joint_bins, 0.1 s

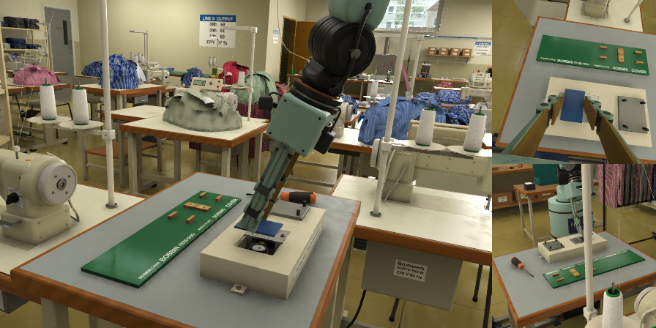R joints 20 25 139 123 8 -142, 607 -168 115, 36 -1 -93, 0 -100 1, 54. Torso joints 153. Base. Camera 377 505 417, 35 -90 -28, -93 -38 5

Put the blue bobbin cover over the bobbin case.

128 131 129 144 130 112 65 128 128 128 128
